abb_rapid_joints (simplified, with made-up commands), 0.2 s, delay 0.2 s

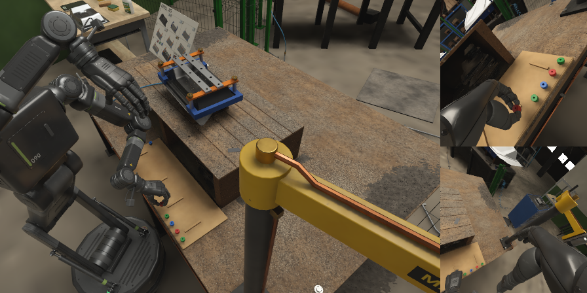R joints 130 2 -80 72 -90 101 -111, 431 70 639, 0 0 -100, 100 0 0, 96, tips 15 -12 123, 21 106 124, 4 106 125, -13 107 122, -28 104 102. L joints 30 27 -72 110 0 -101 101, 369 117 52, 0 0 -100, -83 -55 0, 9, tips 16 -35 124, 24 -60 125, 5 -58 125, -10 -42 56, -22 -41 52. Torso joints 381. Base. Camera 885 -399 1090, -27 63 -73, 94 33 -5
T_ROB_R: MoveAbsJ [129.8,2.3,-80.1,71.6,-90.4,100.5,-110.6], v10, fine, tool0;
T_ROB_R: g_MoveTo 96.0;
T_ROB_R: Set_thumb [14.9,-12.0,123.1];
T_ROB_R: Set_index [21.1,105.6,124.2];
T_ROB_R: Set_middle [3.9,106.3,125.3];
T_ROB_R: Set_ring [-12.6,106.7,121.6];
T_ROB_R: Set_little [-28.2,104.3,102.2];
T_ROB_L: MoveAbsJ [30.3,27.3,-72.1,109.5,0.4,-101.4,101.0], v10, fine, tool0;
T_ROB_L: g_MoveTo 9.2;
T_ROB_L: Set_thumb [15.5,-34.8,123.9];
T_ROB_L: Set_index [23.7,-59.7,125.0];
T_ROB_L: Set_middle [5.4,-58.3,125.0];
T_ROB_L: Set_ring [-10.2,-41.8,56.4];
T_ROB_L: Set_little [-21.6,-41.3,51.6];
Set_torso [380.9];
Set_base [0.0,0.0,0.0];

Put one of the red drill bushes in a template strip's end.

T_ROB_R: MoveAbsJ [129.8,2.4,-80.1,71.7,-90.4,100.5,-110.5], v10, fine, tool0;
T_ROB_L: MoveAbsJ [33.6,44.9,-68.2,127.3,9.9,-94.7,88.2], v400, fine, tool0;
T_ROB_L: g_MoveTo 0.0;
T_ROB_L: Set_thumb [16.6,-48.3,119.7];
T_ROB_L: Set_index [22.2,-52.3,122.4];
T_ROB_L: Set_middle [5.8,-52.5,122.4];
T_ROB_L: Set_ring [-10.2,-42.8,55.9];
T_ROB_L: Set_little [-21.1,-41.2,51.6];
Set_base [0.0,-0.2,0.0];
